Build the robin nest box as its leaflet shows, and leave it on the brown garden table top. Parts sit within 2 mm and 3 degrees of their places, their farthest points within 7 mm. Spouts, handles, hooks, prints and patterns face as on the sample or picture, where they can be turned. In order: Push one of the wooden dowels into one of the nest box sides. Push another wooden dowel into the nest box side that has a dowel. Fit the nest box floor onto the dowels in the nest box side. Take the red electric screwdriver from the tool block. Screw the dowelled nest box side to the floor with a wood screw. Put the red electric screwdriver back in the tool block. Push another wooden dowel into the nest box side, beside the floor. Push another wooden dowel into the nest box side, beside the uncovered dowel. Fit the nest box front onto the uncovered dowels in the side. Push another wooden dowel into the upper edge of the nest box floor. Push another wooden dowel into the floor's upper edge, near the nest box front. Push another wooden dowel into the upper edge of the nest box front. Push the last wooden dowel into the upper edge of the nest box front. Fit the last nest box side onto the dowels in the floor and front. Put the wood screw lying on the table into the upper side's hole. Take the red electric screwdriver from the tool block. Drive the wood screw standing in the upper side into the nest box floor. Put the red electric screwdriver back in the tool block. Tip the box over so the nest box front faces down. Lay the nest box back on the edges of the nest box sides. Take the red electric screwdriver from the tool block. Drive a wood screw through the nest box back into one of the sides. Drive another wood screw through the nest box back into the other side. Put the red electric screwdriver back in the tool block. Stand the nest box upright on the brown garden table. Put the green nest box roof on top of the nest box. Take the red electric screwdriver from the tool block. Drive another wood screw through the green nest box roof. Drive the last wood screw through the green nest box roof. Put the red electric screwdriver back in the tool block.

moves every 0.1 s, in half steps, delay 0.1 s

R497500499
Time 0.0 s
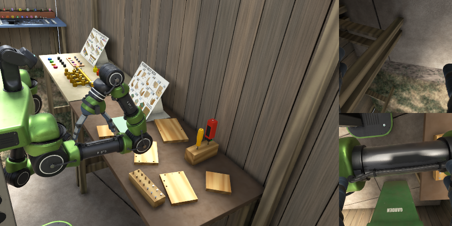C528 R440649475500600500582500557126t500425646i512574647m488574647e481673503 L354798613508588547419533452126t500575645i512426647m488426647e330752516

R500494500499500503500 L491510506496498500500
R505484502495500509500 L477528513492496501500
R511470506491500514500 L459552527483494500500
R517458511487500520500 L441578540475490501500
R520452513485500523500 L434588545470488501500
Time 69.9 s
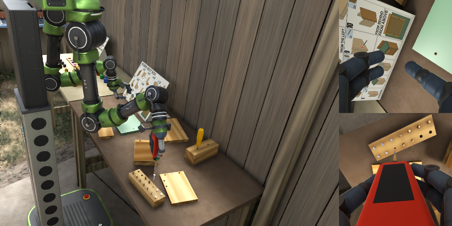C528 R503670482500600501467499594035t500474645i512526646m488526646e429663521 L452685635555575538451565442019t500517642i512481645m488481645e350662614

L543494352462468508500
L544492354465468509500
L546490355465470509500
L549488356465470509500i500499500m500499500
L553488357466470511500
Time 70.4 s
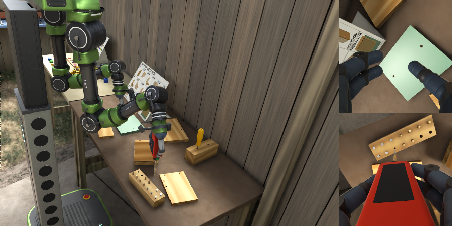C528 R503670482500600501467499594035t500474645i512526646m488526646e429663521 L462684604543585529466545418034t500526646i512475646m488475646e367663615

L553488357468472512500
L553488357469472514500
L553486357469474514500
L554486358470474516500
L554488358472474517500
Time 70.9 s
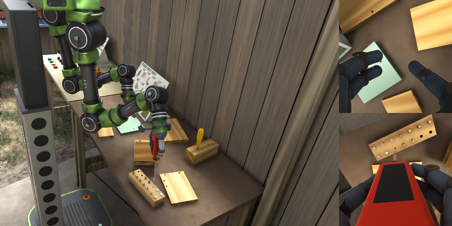C528 R503670482500600501467499594035t500474645i512526646m488526646e429663521 L472683580532593519479527406034t500526646i512475647m488475647e382661610

L554490358474474521500
L555492360476474522500
L557496361478474526500
L558500363479474528500
L555506377482474526500
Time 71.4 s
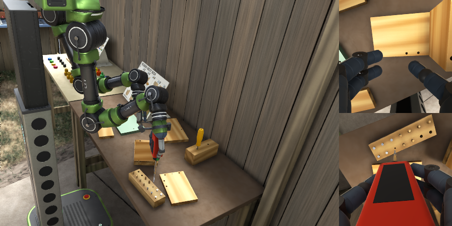C528 R503670482500600501467499594035t500474645i512526646m488526646e429663521 L483682553516598508493509401034t500526646i512475647m488475647e401654599

L548514397486476525500
L532524429489482517500
L518532459
L506528483
L500518496498498501500
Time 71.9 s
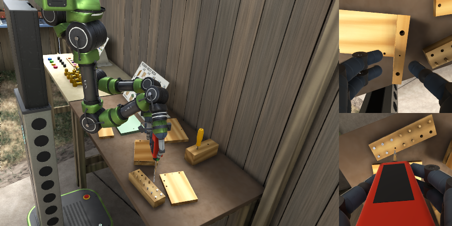C528 R503670482500600501467499594035t500474645i512526646m488526646e429663521 L492685534500600500507500400034t500526646i512475647m488475647e414644590

hold
hold
hold
hold
hold
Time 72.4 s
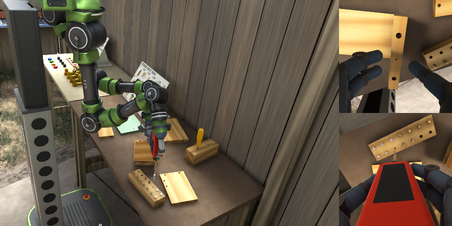C528 R503670482500600501467499594035t500474645i512526646m488526646e429663521 L492688533500600500508500400034t500526646i512475647m488475647e414643590

hold
hold
R494496502 L495496504
hold
hold
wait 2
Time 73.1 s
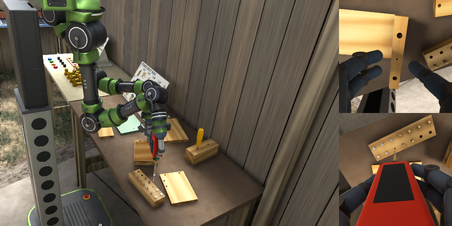C528 R503670482500600501467499594035t500474645i512526646m488526646e429663521 L492687533500600500508500400034t500526646i512475647m488475647e414644590

Rt500537483i500467484m500467486 L497516497
L494536496
L494562496
L495578498
L496590500
L496594500
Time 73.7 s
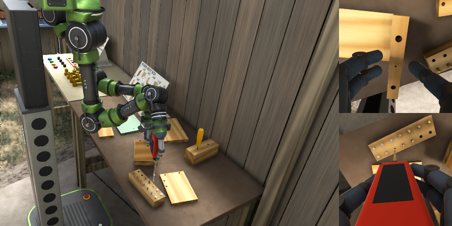C528 R503670482500600501467499594035t500473645i512525646m488526646e429663521 L492695533500600500508500400034t500526646i512475647m488475647e414644590

L496588501
L496578501
L496562501
L496548501
L496538501
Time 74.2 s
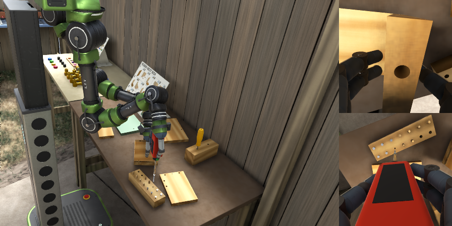C528 R503670482500600501467499594035t500473645i512525646m488526646e429663521 L492711533500600500508500400034t500526646i512475647m488475647e414643590

Rt500536484i500468485m500468487 L498530501
L498526501
L498524501
L496524501
L494530502
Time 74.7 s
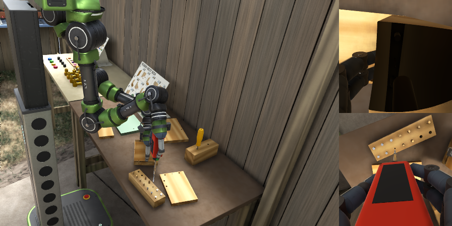C528 R503670482500600501467499594035t500473645i512525646m488525646e429662521 L492717532500600499508499400034t500526646i512475647m488475647e416642589

L494534502
L494538502
L493538505503500501500
L493536505
hold
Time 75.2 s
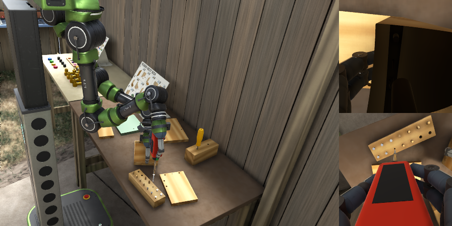C528 R502670482500600501467499594035t500473645i512525646m488525646e429662521 L493720532501600499508499400034t500526646i512475647m488475647e417641589

hold
R503498501
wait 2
Lt500495500i500505500m500505500
hold
Lt500495500i500505500m500505500
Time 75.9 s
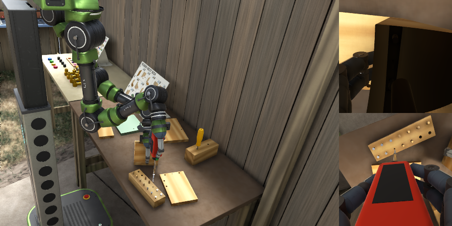C528 R502670483500600501467499594035t500473645i512525646m488525646e429662521 L493720532502600499508498400030t500524646i512477647m488477647e417641588

Lt500495500i500505500m500505500
Lt500495500i500505500m500505500
Lt500495500i500505500m500505500
Lt500495500i500499500m500499500
Lt500495500i500499500m500499500
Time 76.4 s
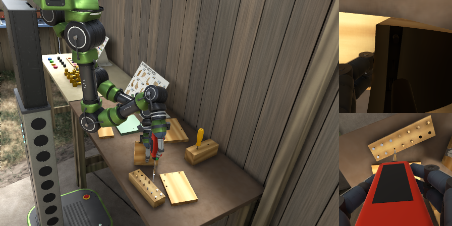C528 R502670483500600501467499594035t500473645i512525646m488525646e429663521 L493720532502600499508499400017t500516646i512482647m488482647e417641588

Lt500496498i500505498m500505498
Lt500481490i500518493m500518493
Lt500468478i500530486m500530486
Lt500463472i500535481m500535481
L490528506i500534482m500534482
L490520506t500464473
L490512506
L491506506
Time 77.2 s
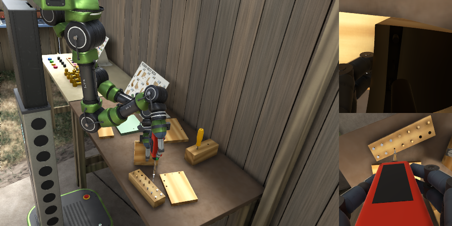C528 R502670483500600501467499594035t500473645i512525646m488525646e429663521 L493720532502600499508499400011t500512644i512484646m488484646e417641588

L491502506
L491500504
L491498504
L491496504
L493494503
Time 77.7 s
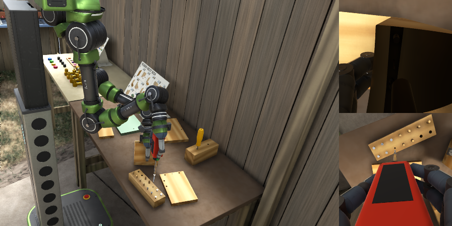C528 R503670482500600501467499594035t500473645i512525646m488525646e429663521 L493720532502600499508499400011t500512644i512484646m488484646e416642589

L494492502
L496490501
L498488501
L498484501
L498482501
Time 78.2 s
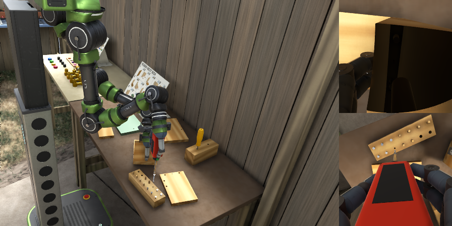C528 R503670482500600501467499594035t500473645i512525646m488525646e429663521 L492719533500600500508500400011t500512644i512484646m488484646e415643589

L496478501
L496468501
L496460501
L498450501
L498454501
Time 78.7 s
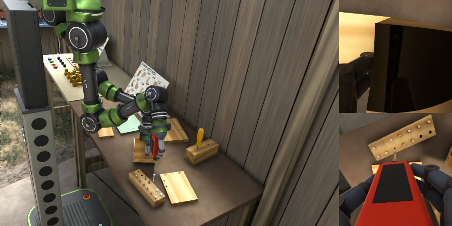C528 R503670482500600501467499594035t500473645i512525646m488525646e429663521 L492715533500600500508500400011t500512644i512484646m488484646e414643590

L498466501503500501500
L496482501
hold
hold
hold
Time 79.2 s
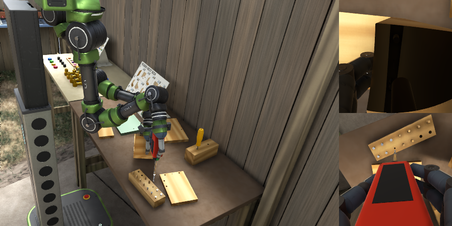C528 R503670482500600501467499594035t500473645i512525646m488525646e429663521 L492709533500600500508500400011t500512644i512484646m488484646e414644590

R504490520503494497500 L494478513503502492500
R515484544509488494500 L492458529508504486500
R527476575513478490500 L486428553512506476500
R536468602519472488500 L483408571517506467500
R537462623523466487500 L481392587521506460500
R536456634523462487500 L478386597523506454500
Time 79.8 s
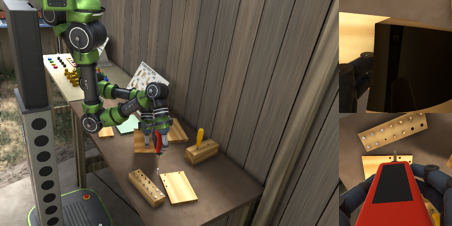C528 R507668491503600507459495591035t500473645i512525646m488525646e430662521 L491701539510599504505504400011t500512644i512484646m488484646e407649593

R533452638523460489500 L478386603524508452500
R527450640523458489500 L475388606524508452500
R523450641524456490500 L477392610525508449500
R519448641522454489500 L476396613526508447500
R519446641522452489500 L475400617528510446500
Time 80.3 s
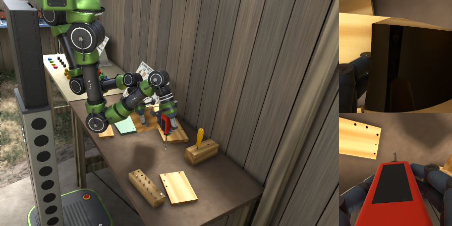C528 R513660518506597523436486576035t500473645i512525646m488525646e435662522 L488680558540590517504517401011t500512644i512484646m488484646e392657602

R519442641518452486500 L474404620529510443500
R521440640518452486500 L475408624529510443500
R518438639516452485500 L475414628529510441500
R514438640516452485500 L476420630530510441500
R510436640515450488500 L475424632532510438500
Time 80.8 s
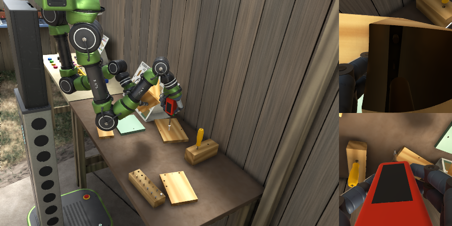C528 R516650545504593536415484550035t500473645i512525646m488525646e444660526 L484662581570566527506532406011t500512644i512484646m488484646e374662611

R506436642515452488500 L475430634531510436500
R504434640513452489500 L474432637531510436500
R502434641511452489500 L475436639530510434500
R499434640510452492500 L475438639532510434500
R497434641508454493500 L476442641532510434500
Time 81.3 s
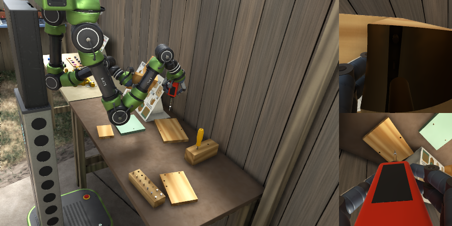C528 R518638572498590544403488519035t500473645i512525646m488525646e455657534 L481648607592527530515546412011t500512644i512484646m488485646e349662618

R495434640507456495500 L475446643534510433500
R495432640507456495500 L476452647533510431500
R492430638505456496500 L477456649533508431500
R489428637503458497500 L478462653532508429500
R487428636501460497500 L478468653534508427500
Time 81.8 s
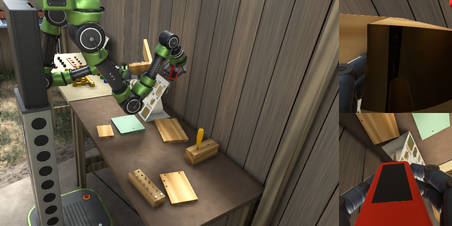C528 R517626599487588545401491489035t500473645i512525646m488525646e467648549 L477638633595481522529553421011t500512644i512484646m488485646e338659607

R484426635499460498500 L476478653534510427500
R482426636498460501500 L476486653534510427500
R480422635496460501500 L476498653534510427500
R477422632494462502500 L478506651532510429500
R471418629493462505500 L481514638528508435500
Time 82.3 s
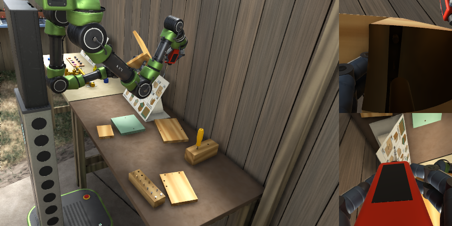C528 R514613625476589539408491463035t500473645i512525646m488525646e475634567 L473634662577437507548551429011t500512644i512484646m488484646e358662611

R469418628490462506500 L482518619525508443500
R464414626488462507500 L487518593521506455500
R462414622487462510500 L490516568517504466500
R461412620488464509500 L492508540
R466414621492468507500
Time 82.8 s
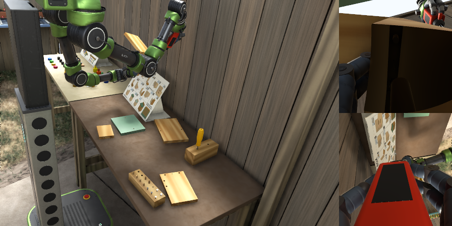C528 R508598650464590524420484442035t500473645i512525646m488525646e478613586 L469638685550414491562543434011t500512644i512484646m488484646e378660634

R468416620496470506500 L497498503
R467424618500472504500
R465446602500476504500
R463472581501482504500
R467502552501490504500
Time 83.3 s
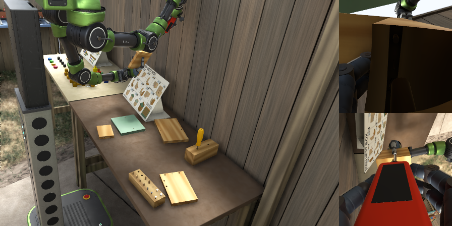C528 R500584674456589511435477427035t500473645i512525646m488525646e476586599 L468639687546412489564541435011t500512644i512484646m488484646e380659638

R470522527
R481522507
R488514498
hold
hold
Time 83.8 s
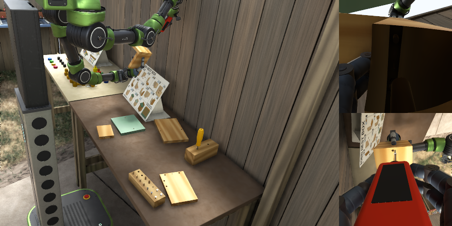C528 R495586681454588510439476424035t500473645i512525646m488525646e473583602 L468639687546412489564541435011t500512644i512484646m488484646e380659638

hold
hold
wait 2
R501496491 L501494491
R500496489t500535485 L500494489
R500496489
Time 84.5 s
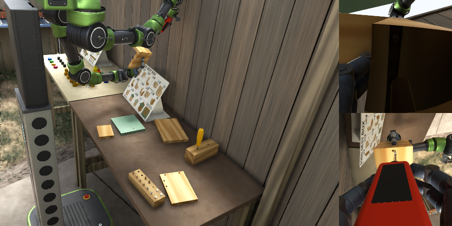C528 R495586681454588510439476425035t500473645i512525646m488525646e473584602 L468639687546412489564541435011t500512644i512484646m488484646e380659638

hold
hold
hold
R494500496499500498500
R488502498499502498500
R485506500499504496500
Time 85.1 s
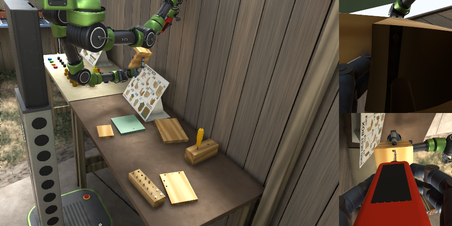C528 R495586680454588510439476425035t500473645i512525646m488525646e473584602 L468639687546412489564541435011t500512644i512484646m488484646e380659637

R483508500
R485510500
R487512499501502497500
R488516498
R488518498 L500496496
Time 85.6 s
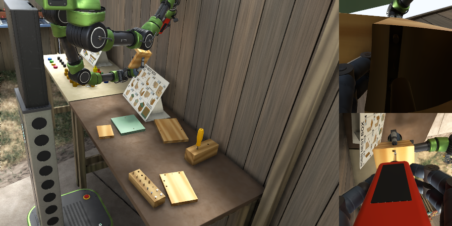C528 R493589681455589510437477426035t500473645i512525646m488525646e471587602 L468639687546412489564541435011t500512644i512484646m488484646e380659637

R487520499
R482526498
R480532499
R476536499
R474542499t500537484m500469486
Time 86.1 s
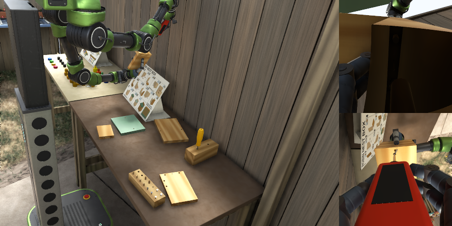C528 R491592682457589512436479426035t500473645i512525645m488525646e469591602 L467641687546412489564541435011t500512644i512484646m488484646e380659637

R472546500t500540479i500471489m500470488
R470548501 L509474496
R470548501t500541478i500469488m500468487
Rt500542477i500468487m500467486
R474542499
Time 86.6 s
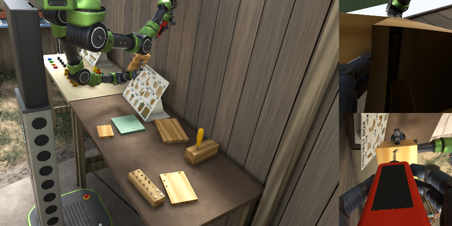C528 R490594682458590513436480426034t500473644i512525645m488525646e468593602 L466643687547412490563541435011t500512644i512484646m488484646e379659637

hold
hold
hold
hold
R478536498
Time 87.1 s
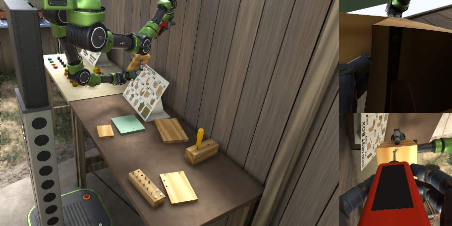C528 R490594682458590512436480426034t500473644i512525645m488525645e468594602 L466643687547412490563541435011t500512644i512484646m488484646e379659637

R480532497
R482530498
hold
hold
R481530497
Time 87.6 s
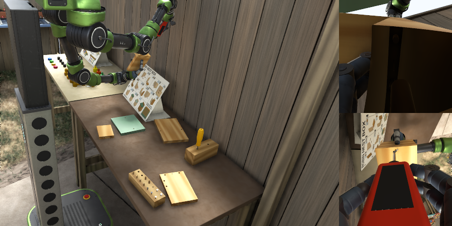C528 R490594682458590512436480426034t500473644i512525645m488525646e468593602 L466643687547412490563541435011t500512644i512484646m488484646e379659637

hold
hold
R480528497
hold
hold
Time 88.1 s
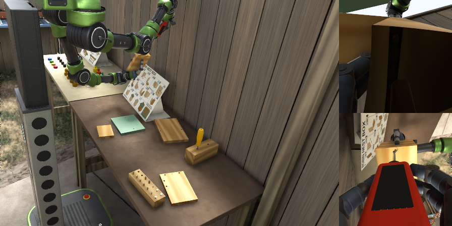C528 R490594682458590512436480426034t500473644i512525645m488525646e468593602 L467643687546412490563541435011t500512644i512484646m488484646e379659637

R482530498
R482530498
hold
hold
hold
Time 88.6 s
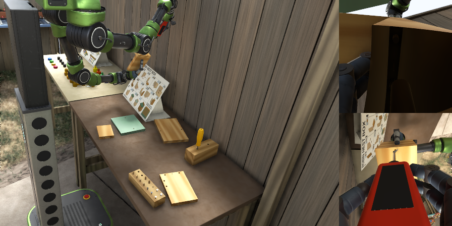C528 R491593682458590512436480426034t500473644i512525645m488525646e468593602 L467643687546412490563541435011t500512644i512484646m488484646e379659637

hold
R484522498
R488514496
R491506495
R495502493
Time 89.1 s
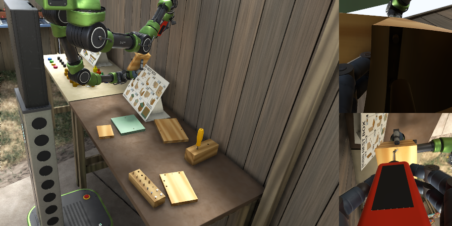C528 R491593682457590512436479426034t500473644i512525645m488525646e469592602 L467642687546412490564541435011t500512644i512484646m488484646e380659637

R493504494
hold
hold
hold
hold
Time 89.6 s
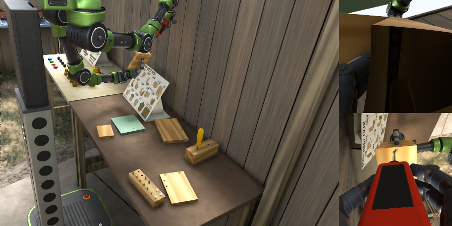C528 R491591682457590512436479426034t500473644i512525645m488525646e469591602 L467641687546412489564541435011t500512644i512484646m488484646e380659637

hold
hold
hold
hold
hold
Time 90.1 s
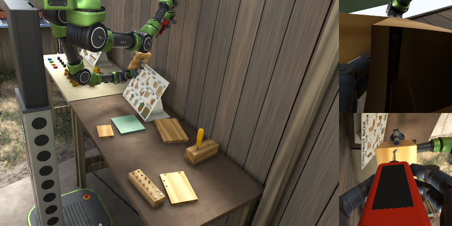C528 R491591682457590512436479426034t500473644i512525645m488525646e469591602 L467641687546412489564541435011t500512644i512484646m488484646e380659637

hold
hold
hold
hold
hold
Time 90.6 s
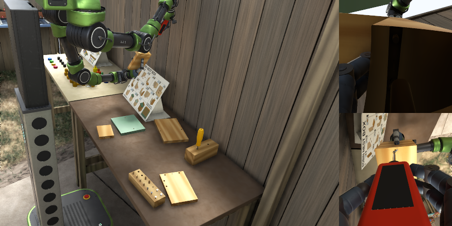C528 R491591682457590512436479426034t500473644i512525645m488525646e469591602 L467641687546412489564541435011t500512644i512484646m488484646e380659637

hold
hold
hold
hold
hold
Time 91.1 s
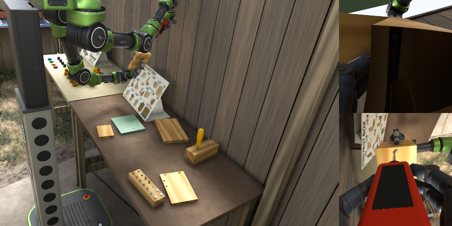C528 R491591682457590512436479426034t500473644i512525645m488525646e469591602 L467641687546412489564541435011t500512644i512484646m488484646e380659637

hold
hold
hold
hold
hold
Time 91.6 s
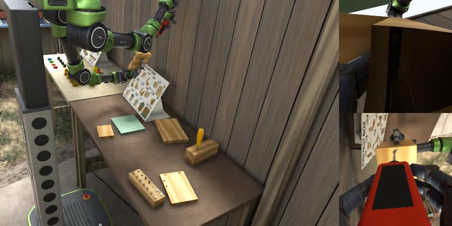C528 R491591682457590512436479426034t500473644i512525645m488525646e469591602 L467641687546412489564541435011t500512644i512484646m488484646e380659637

hold
hold
hold
hold
hold
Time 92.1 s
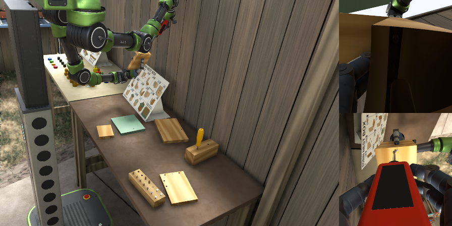C528 R491591682457590512436479426034t500473644i512525645m488525646e469591602 L467641687546412489564541435011t500512644i512484646m488484646e380659637

hold
hold
hold
hold
hold
